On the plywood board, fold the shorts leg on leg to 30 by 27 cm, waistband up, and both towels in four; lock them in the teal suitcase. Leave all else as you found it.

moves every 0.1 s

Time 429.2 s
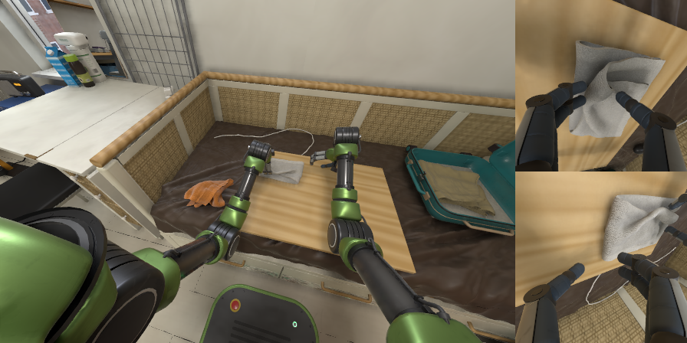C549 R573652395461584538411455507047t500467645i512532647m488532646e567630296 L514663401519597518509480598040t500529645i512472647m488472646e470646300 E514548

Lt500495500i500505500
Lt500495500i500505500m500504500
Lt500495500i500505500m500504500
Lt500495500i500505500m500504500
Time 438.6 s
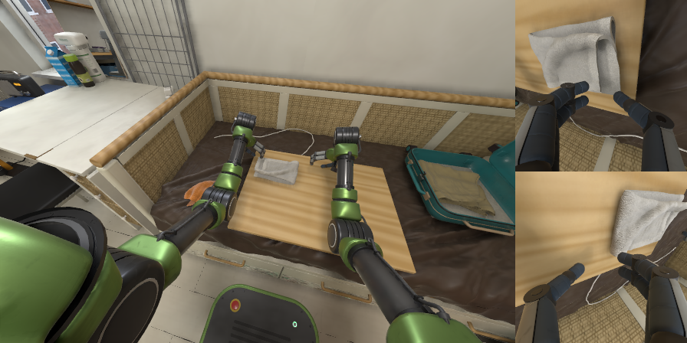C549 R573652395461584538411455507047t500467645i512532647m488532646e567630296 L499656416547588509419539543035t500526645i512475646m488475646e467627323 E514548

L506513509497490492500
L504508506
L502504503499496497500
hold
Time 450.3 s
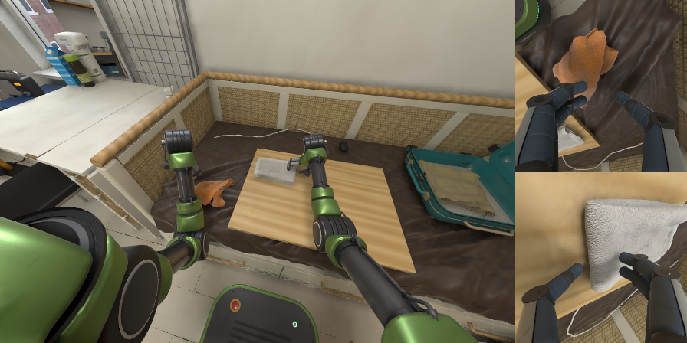C549 R548667400459586532411455509051t500465645i512533647m488534646e556628298 L429642371506599508430498571040t500529645i512472647m488472647e445650297 E514548

R496508500 L482502481501504503500
hold
L496500494500501501500
hold
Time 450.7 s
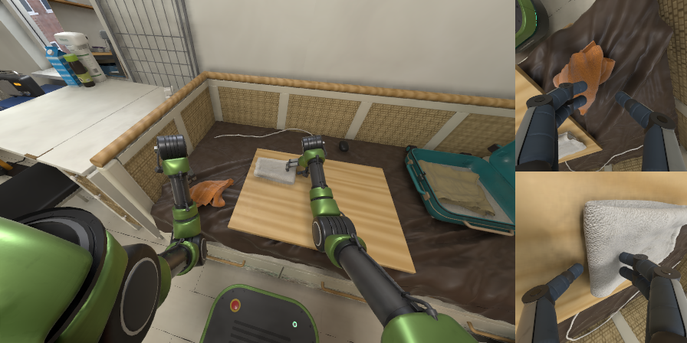C549 R547669400459586532411455509051t500465645i512533647m488534646e556628299 L425642367504600509432496574040t500529645i512472647m488472647e443652293 E514548

hold
hold
Rt500504500i500496500m500496500 L505501502500501500500
Rt500505500i500495500m500495500 L511504505500502500500
R500500499i500495500 L516507508500503500500
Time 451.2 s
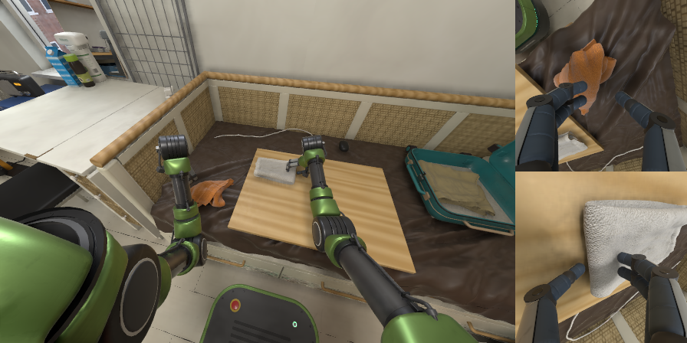C549 R547669400459586532411455509045t500469645i512530647m488530646e556628298 L426643368504600508433497574040t500529645i512472647m488472647e444652293 E514548

Rt500505500i500495500m500495500 L520509509500504500500
R500501499t500505500i500495500m500495500 L522510511500505499500
Rt500505500i500495500m500495500 L525511512500505499500
R499501499t500505500i500495500m500495500 L527511513500505499500
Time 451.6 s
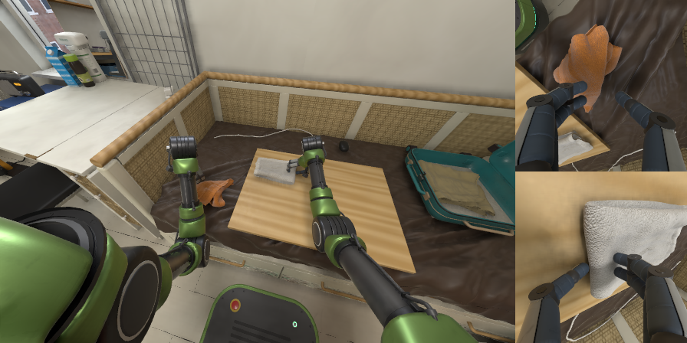C549 R547670400459586532411455509034t500474645i512525647m488525646e556628298 L433647372505600507437497578040t500529645i512472647m488472647e446653293 E514548

Rt500505500i500495500m500495500 L529512513500505499500
Rt500505500i500495500m500495500 L530513514500506499500
R500500500t500505500i500495500m500495500 L530514514500506499500
R500501500t500505500i500495500m500495500 L531514515500506499500
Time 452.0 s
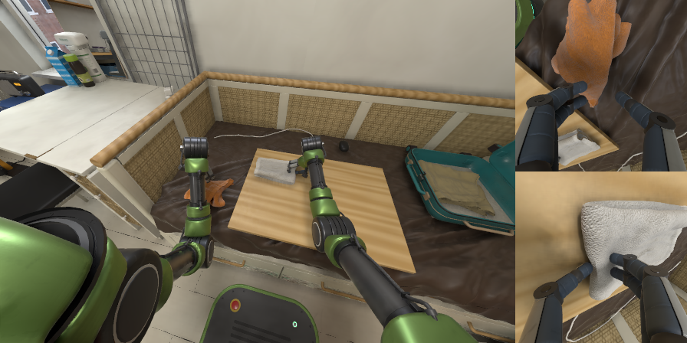C549 R547670400459586532411455509023t500480645i512520647m488520646e555628298 L443651376507600507442498582040t500529645i512472647m488472647e449653293 E514548

Rt500505500i500495500m500495500 L531514515500506499500
R499501499t500505500i500494500m500495500 L531513515500506499500
Rt500505500i500494500m500495500 L530513515500506499500
R499501499t500505500i500494499m500495500 L528513514500506499500
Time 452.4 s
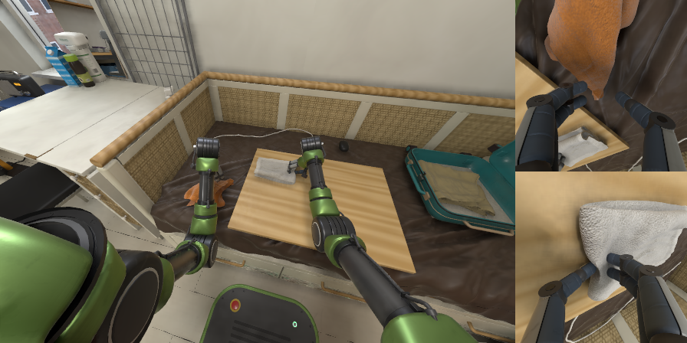C549 R547671400459586532411455509013t500485646i512516648m488515647e555628298 L453656381508600506448499585040t500529645i512472647m488472647e452652294 E514548

R500501499t500505500i500493499m500495500 L527512513500506499500
Rt500505500i500493499m500494500 L525511512500505499500
R500501499t500506499i500493499m500494499 L523510511500505499500
Rt500501499i500497499m500493499 L521509510500504500500
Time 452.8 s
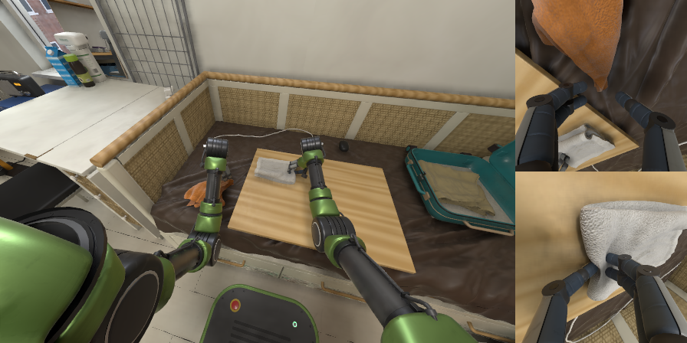C549 R547671400459586532411455509010t500487646i512515648m488513648e555628298 L460660386509599505453500588040t500529645i512472647m488472647e455651295 E514548

Rm500492499 L518508509500504500500
R500501499 L512505506
Rm500491498 L507502503
Rt500502499m500491498
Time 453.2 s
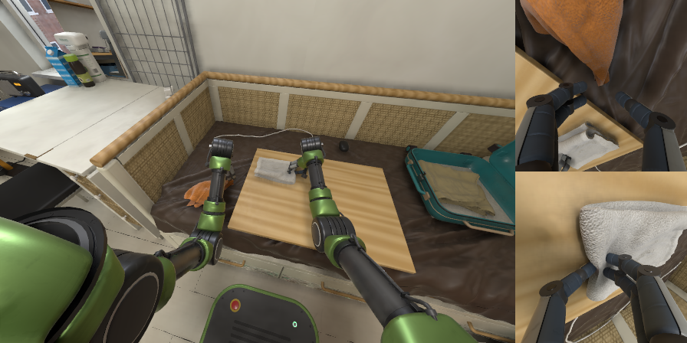C549 R546671400459586532411454509010t500484646i512514648m488509648e555628298 L464662388509600504455500589040t500529645i512472647m488472647e456651296 E514548

Rt500507498i500493498m500492497
Rt500518492i500485494m500485492
Rt500528485i500477489m500477487
Rt500530482i500475487m500474485
Rt500528484i500476488
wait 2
L501503499
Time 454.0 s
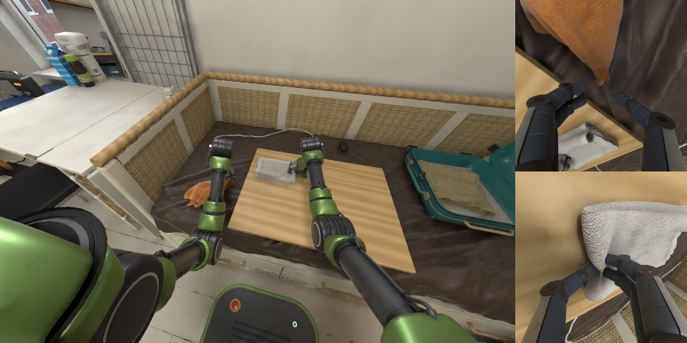C549 R546671400459586532411454509005t500488645i512511646m488508648e555628298 L464662388509599504455500589040t500529645i512472647m488472647e456651296 E514548

L501509499500499500500
L503516499
L503521499500498500500
L504524500
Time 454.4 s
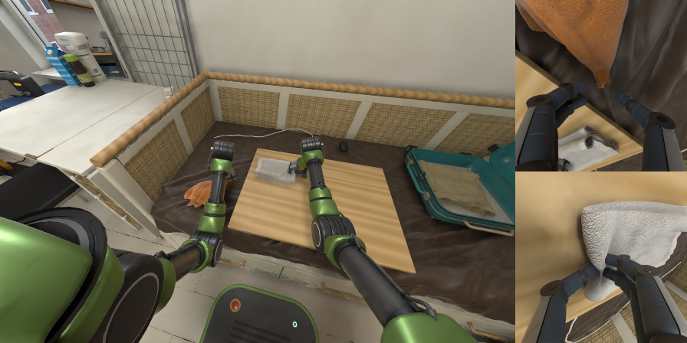C549 R546671400459586532411454509005t500488645i512511646m488508648e555628298 L465666388509599504454500589040t500529645i512472647m488472647e456652295 E514548

L504525500501498499500
L504523500
L504521499501498500500
L503515499500499500500
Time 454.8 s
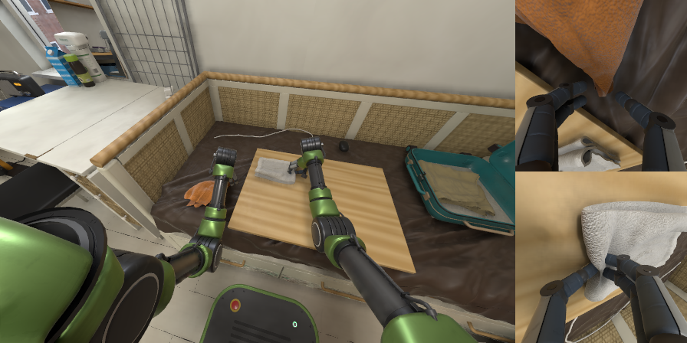C549 R546671400459586532411454509005t500488645i512511646m488508648e555628298 L466674388510599505453500588040t500529645i512472647m488472647e456653291 E514548

hold
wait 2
L500500499
hold
Lt500495500i500505500m500505500
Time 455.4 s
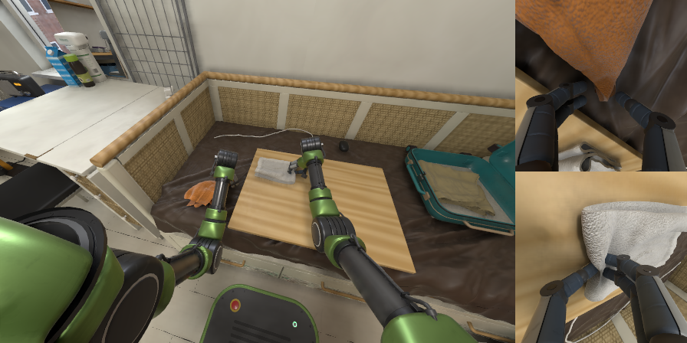C549 R546671400459586532411454509005t500488645i512511646m488508648e555628298 L467676388510599505452500588040t500529645i512472647m488472647e456653291 E514548

hold
Lt500495500i500505500m500505500
Lt500495500i500505500m500505500
Lt500495500i500505500m500505500
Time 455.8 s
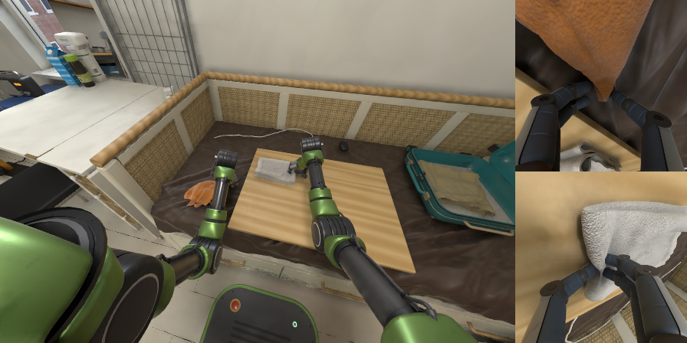C549 R546671400459586532411454509005t500488645i512511646m488508648e555628298 L466676388510599505452500588029t500523645i512478647m488477646e456653291 E514548

Lt500495500i500505500m500505500
Lt500495500i500505500m500505500
Lt500495500i500505500m500505500
Lt500495500i500505500m500505500
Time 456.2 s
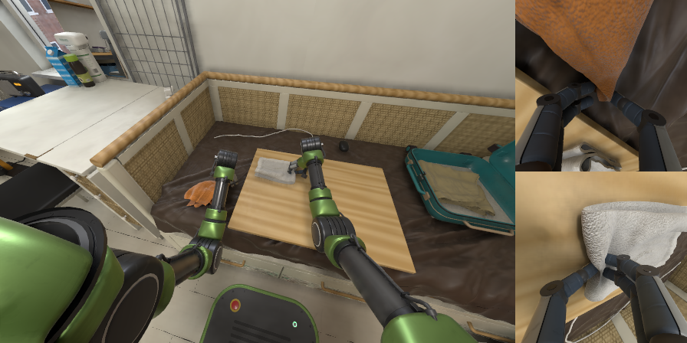C549 R546671400459586532411454509005t500488645i512511646m488508648e555628298 L466676388510599505452500588017t500517645i512483647m488483647e456653291 E514548

Lt500495500i500505500m500505500
Lt500495500i500505500m500505500
Lt500495500i500505500m500505500
Lt500495500i500505500m500505500
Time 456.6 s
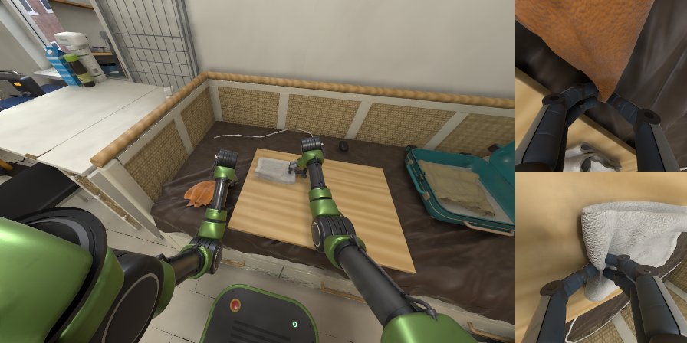C549 R546671400459586532411454509005t500488645i512511646m488508648e555628298 L466676388510599505452500588006t500512645i512489647m488489647e456653291 E514548

Lt500495500i500505500m500505500
Lt500495500i500506500m500505500
Lt500494500i500506500m500506500
Lt500498499i500507499m500507499
Li500509499m500508499
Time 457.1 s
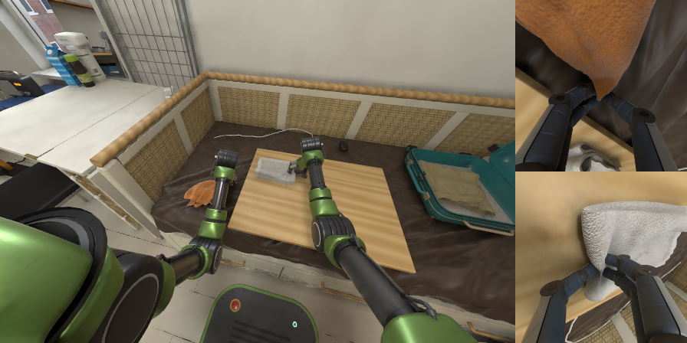C549 R546671400459586532411454509005t500488645i512511646m488508648e555628298 L466676388510599505452500588001t500510647i512492649m488493648e456653291 E514548

Lt500488495i500510496m500509496
Lt500477488i500517491m500516491
Lt500467481i500524486m500523487
Lt500467479i500525485m500524486
Lt500468480
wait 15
R502495499 L499490498501500501500
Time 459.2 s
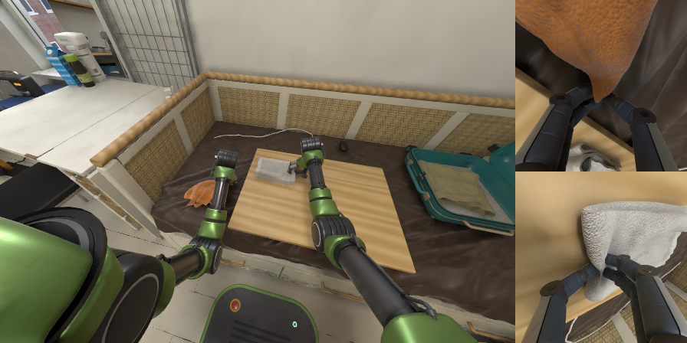C549 R546671400459586532411454509005t500488645i512511646m488508648e555628298 L466676388510599505452500588000t500509646i512493648m488494647e456653291 E514548

R503490499 L499480496503500501500
R504484499 L498470495504501501500
R505480498 L498466493505501501500
R506478498 L498463493505501501500
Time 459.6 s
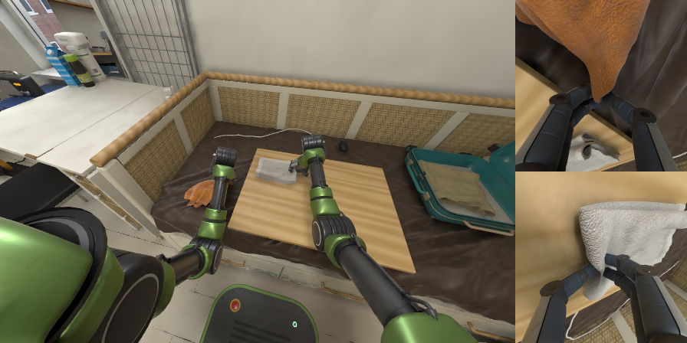C549 R547667400459586532411455509005t500488645i512511646m488508648e556628299 L466669386509599509453497588000t500509646i512493648m488494647e456653290 E514548

R507476497501501500500 L498460493505501502500
R508476497 L498457494505501502500
R509475497 L498455494505501502500
R510474497501500500500 L498453494506501502500
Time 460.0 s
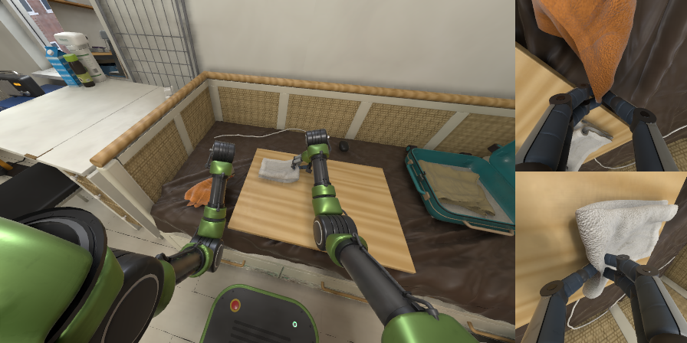C549 R550660399460585533411455509005t500487645i512511646m488508648e557627299 L465656385507599514454491588000t500509646i512493648m488494647e457653292 E514548

R512473497 L499451494506501502500
R513472496501500500500 L499449494507502502500
R514472496501500500500 L500448495507502502500
R515472495 L500447496508502502500
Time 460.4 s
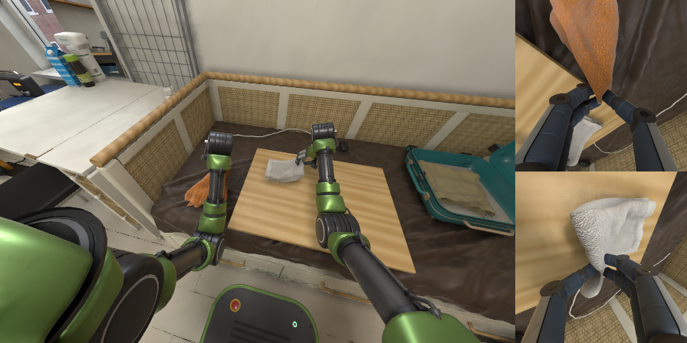C549 R554652398460585534411455509005t500488645i512511646m488508648e558626300 L465640383505598521456483588000t500509646i512493648m488495647e458650297 E514548

R516472495501500499500 L502446497508502502500
R518472495502500499500 L506445498509502502500
R519472494 L510444498510502502500
R521472494502501499500 L515443498511503502500
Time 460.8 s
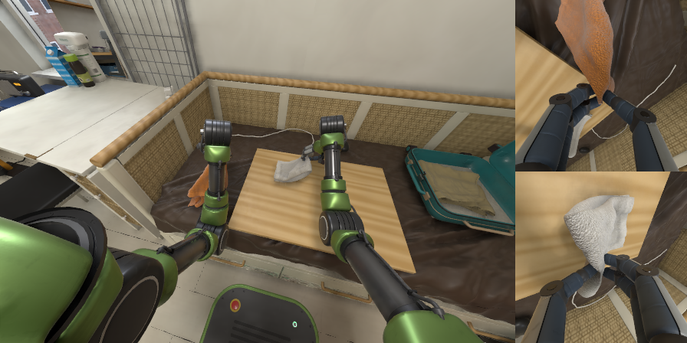C549 R559643397461585535411455508005t500487645i512511646m488508648e561625301 L466623383503595531458474587000t500509646i512493648m488495647e461646304 E514548

R523473493502501498500 L519443497511503502500
R525473493 L524444497511503502500
R526473492502500498500 L526444498511503502500
R527474492 L528445498511503502500
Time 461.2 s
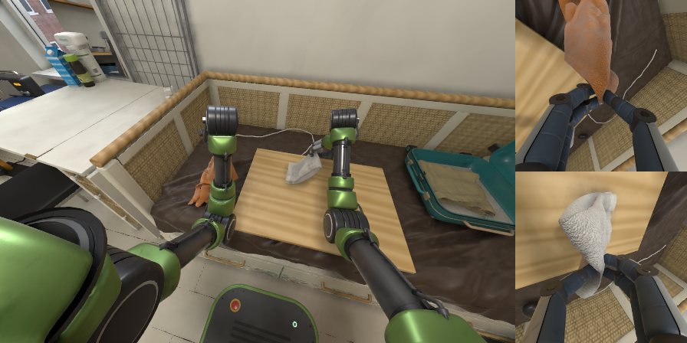C549 R567634395462585537410457508005t500487645i512511646m488508648e564623302 L473605383502591542462462584000t500509646i512493647m488495647e468639311 E514548

R529475492502500499500 L529446498511503502500
R530476492502500499500 L529447497511503501500
R531477492502500498500 L529448497511502501500
R532478491 L527449498510502501500
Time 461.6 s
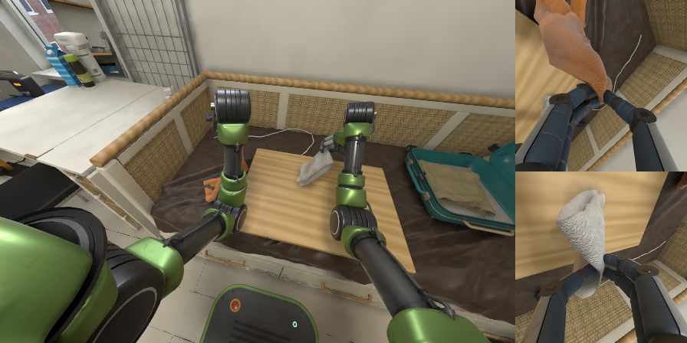C549 R576627393464585539410458507005t500487645i512511646m488508648e569621302 L482588383502585552465452580000t500509646i512493647m488495647e477631316 E514548

R533479491501501498500 L526450498510502502500
R534481490 L525452499509502502500
R535482490501501498500 L524454499509502502500
R537483489 L523456499508502502500
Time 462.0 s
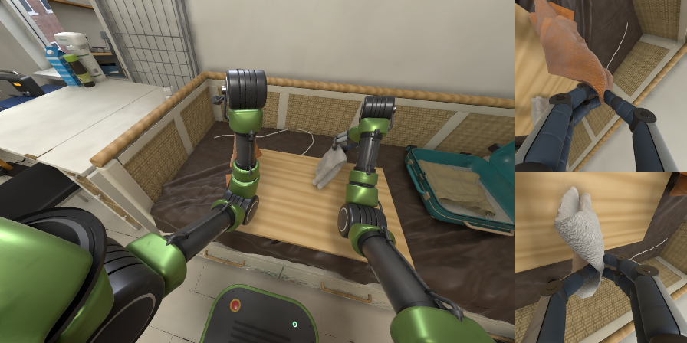C549 R587621390465585540409459507005t500487645i512511646m488508648e574619303 L490572383502579561468443576000t500509646i512493647m488495647e486622320 E514548

R538484489502501498500 L522458499508502502500
R537485489 L521460499507502501500
R537487489 L520462499507502501500
R536487489501500499500 L519465499506501501500
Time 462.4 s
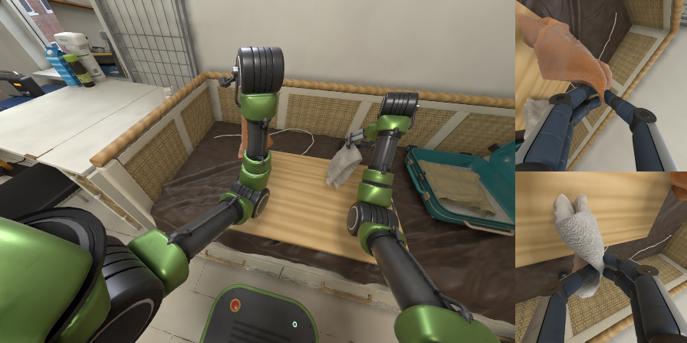C549 R599616387467585542408461507005t500487645i512510646m488508648e581617302 L497559383502575567470437572000t500509646i512493647m488495647e494613321 E514548

R534488489 L518468499506501501500
R532489490501500498500 L517471499506501501500
R528491491 L515474499505501501500
R520493493 L510481500504501501500
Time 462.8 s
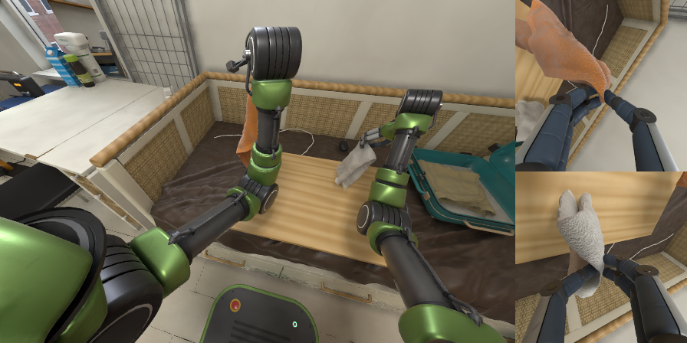C549 R610613384468585542408462507005t500487645i512510646m488508648e587615301 L503549383502570571472432568000t500509646i512493647m488495647e500607321 E514548

hold
hold
hold
hold
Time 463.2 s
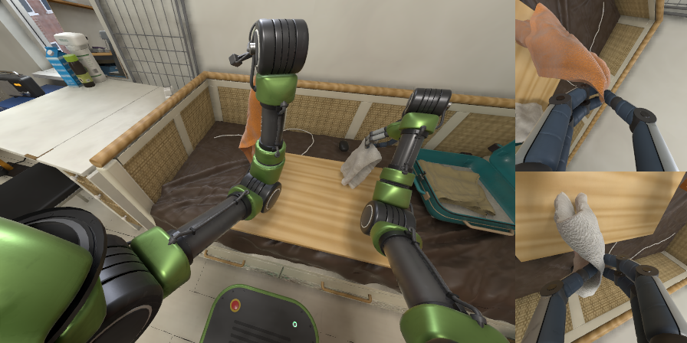C549 R613612383468585542408462507005t500487645i512510646m488508648e588615301 L504547384502569572473431567000t500509646i512493647m488495647e501605321 E514548

hold
hold
R498499500
R497499500 L498499498
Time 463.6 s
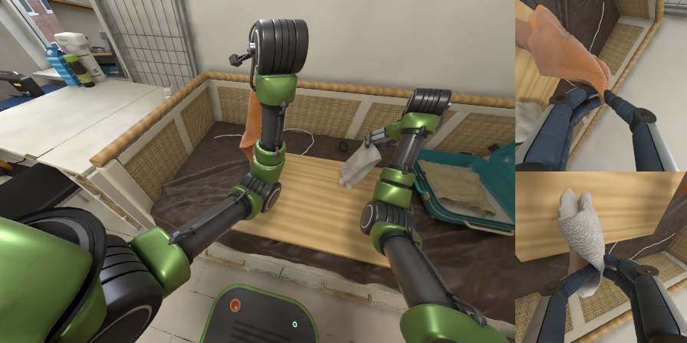C549 R613612383468585542408462507005t500487645i512510646m488508648e588615301 L504547384502569572473431567000t500509646i512493647m488495647e501606321 E514548

hold
hold
L498499499
hold
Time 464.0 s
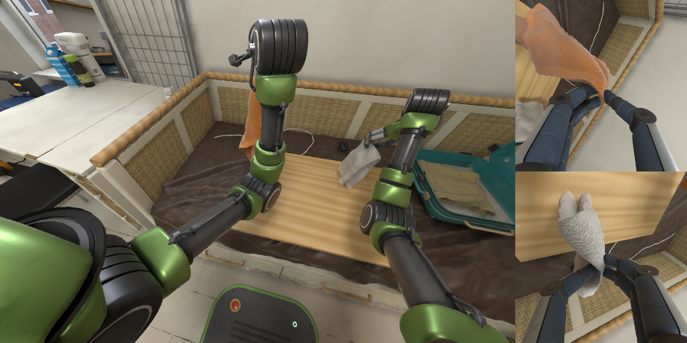C549 R612612383468585542408462507005t500487645i512510646m488508648e588615301 L504547383502569572473431567000t500509646i512493647m488495647e501606321 E514548

hold
hold
hold
hold
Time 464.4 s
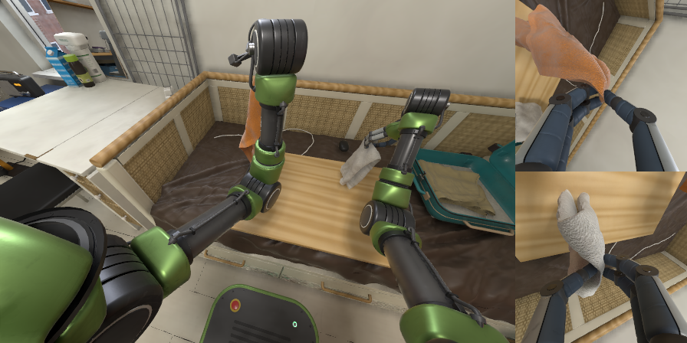C549 R612612383468585542408462507005t500487645i512510646m488508648e588615301 L504547383502569572473431567000t500509646i512493647m488495647e501605321 E514548

hold
hold
hold
hold
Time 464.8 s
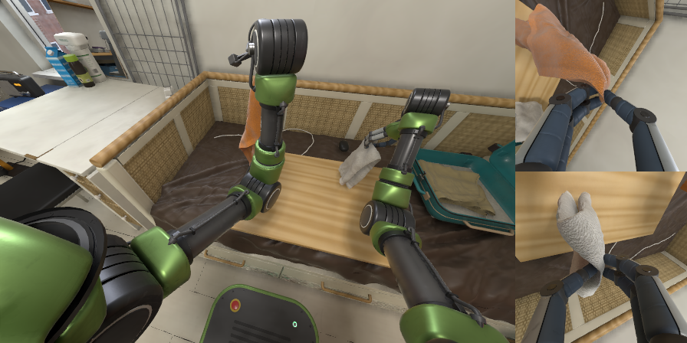C549 R612612383468585542408462507005t500487645i512510646m488508648e588615301 L504547383502569572473431567000t500509646i512493647m488495647e501605321 E514548

hold
hold
hold
hold
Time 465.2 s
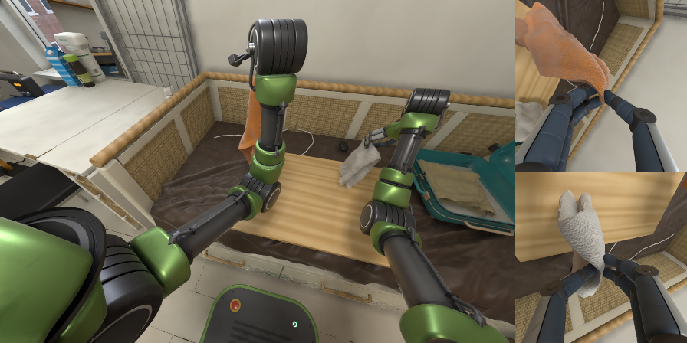C549 R612612383468585542408462507005t500487645i512510646m488508648e588615301 L504547383502569572473431567000t500509646i512493647m488495647e501605321 E514548

hold
hold
hold
hold
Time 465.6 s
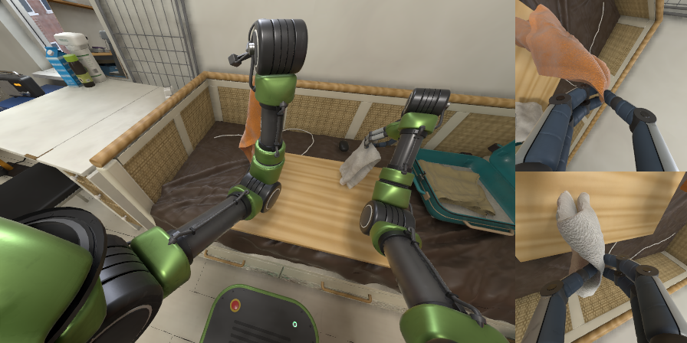C549 R612612383468585542408462507005t500487645i512510646m488508648e588615301 L504547383502569572473431567000t500509646i512493647m488495647e501605321 E514548

hold
hold
hold
hold
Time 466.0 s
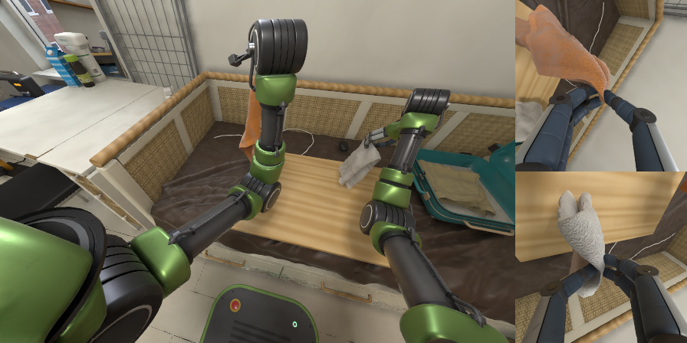C549 R612612383468585542408462507005t500487645i512510646m488508648e588615301 L504547383502569572473431567000t500509646i512493647m488495647e501605321 E514548

hold
hold
hold
hold
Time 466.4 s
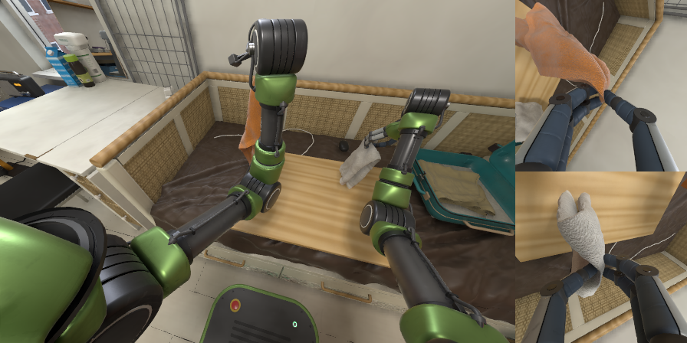C549 R612612383468585542408462507005t500487645i512510646m488508648e588615301 L504547383502569572473431567000t500509646i512493647m488495647e501605321 E514548

hold
hold
hold
hold
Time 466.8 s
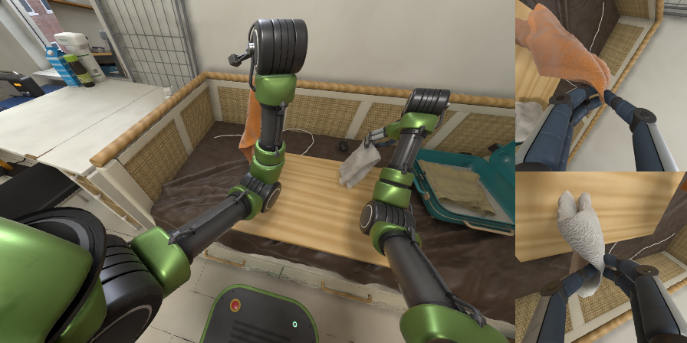C549 R612612383468585542408462507005t500487645i512510646m488508648e588615301 L504547383502569572473431567000t500509646i512493647m488495647e501605321 E514548

hold
hold
hold
hold
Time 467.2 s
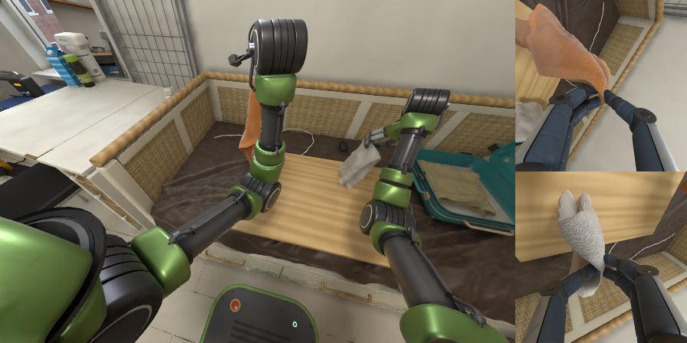C549 R612612383468585542408462507005t500487645i512510646m488508648e588615301 L504547383502569572473431567000t500509646i512493647m488495647e501605321 E514548

hold
hold
hold
hold
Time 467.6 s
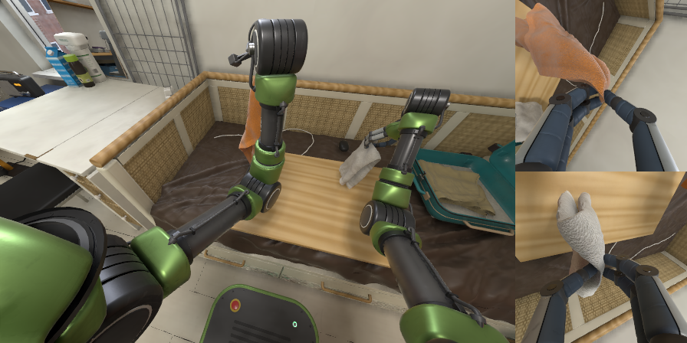C549 R612612383468585542408462507005t500487645i512510646m488508648e588615301 L504547383502569572473431567000t500509646i512493647m488495647e501605321 E514548

hold
hold
hold
hold
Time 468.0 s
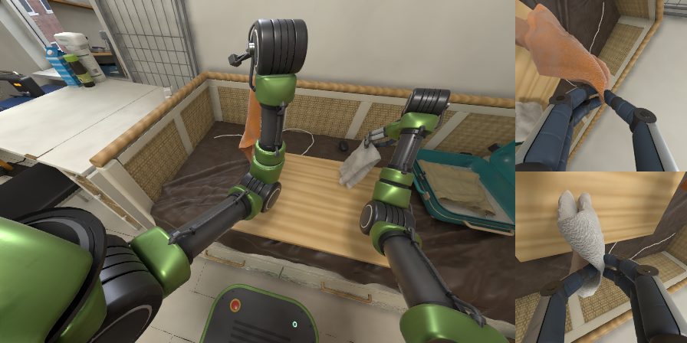C549 R612612383468585542408462507005t500487645i512510646m488508648e588615301 L504547383502569572473431567000t500509646i512493647m488495647e501605321 E514548

hold
hold
hold
hold
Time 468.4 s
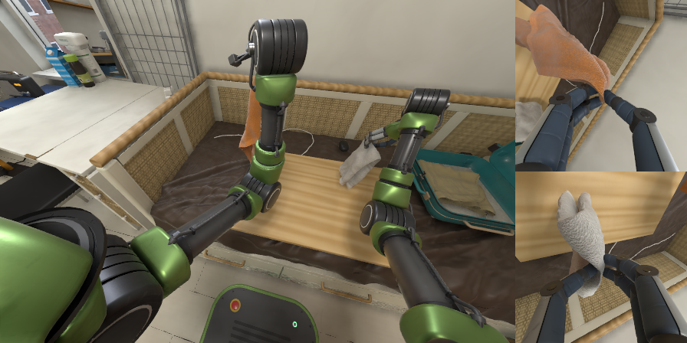C549 R612612383468585542408462507005t500487645i512510646m488508648e588615301 L504547383502569572473431567000t500509646i512493647m488495647e501605321 E514548

hold
hold
hold
hold
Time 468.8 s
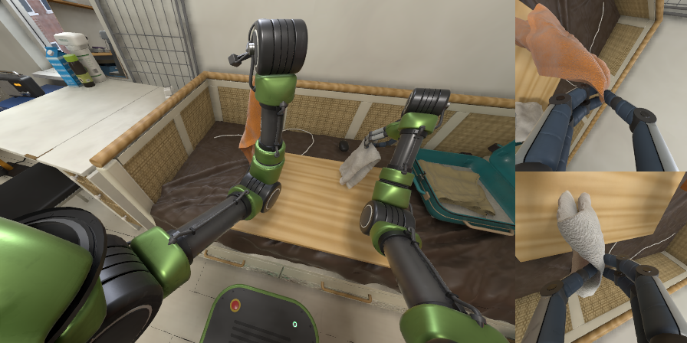C549 R612612383468585542408462507005t500487645i512510646m488508648e588615301 L504547383502569572473431567000t500509646i512493647m488495647e501605321 E514548

hold
hold
hold
hold
hold
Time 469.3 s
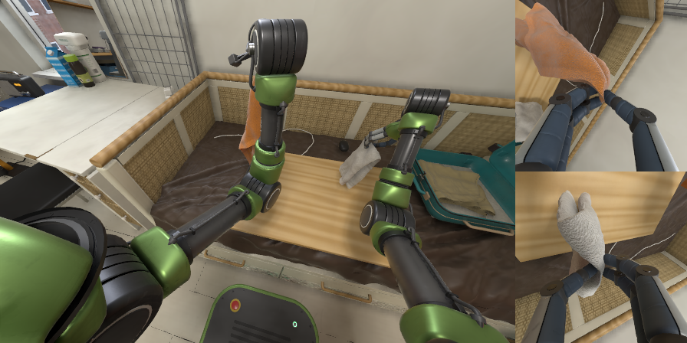C549 R612612383468585542408462507005t500487645i512510646m488508648e588615301 L504547383502569572473431567000t500509646i512493647m488495647e501605321 E514548

B500496500
B500486500
B501473500
B501460500
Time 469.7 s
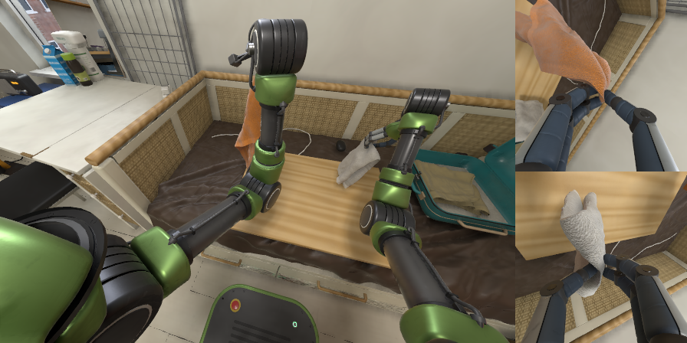C548 R613610384469585542408463507005t500487645i512510646m488508648e590613301 L505545384502569572473431567000t500509646i512493647m488495647e502603322 E514548

B501449500
B501441501
L501499498 B502436501
B502435500
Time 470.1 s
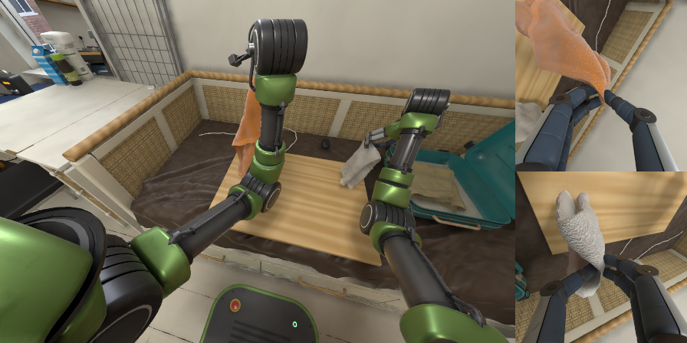C547 R615610388468585542408462507005t500487645i512510646m488508648e588613306 L507545388502569572473431567000t500509646i512493647m488495647e501604326 E514548

B501436500
B501440500
B501447501
B501457500
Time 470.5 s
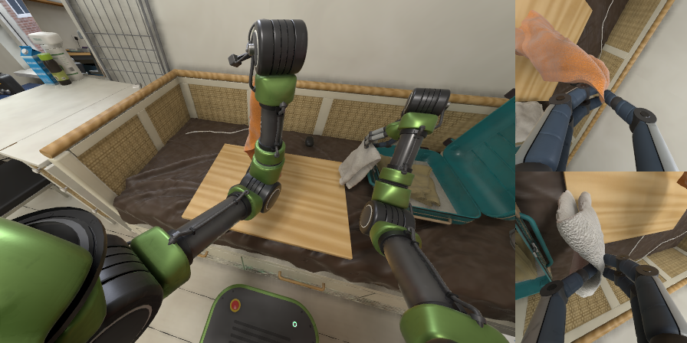C548 R615611386468585542408462507005t500487645i512510646m488508648e588614304 L507546386501569573473430567000t500509646i512493647m488495647e501604324 E514548

B501469500
B501483500
hold
hold
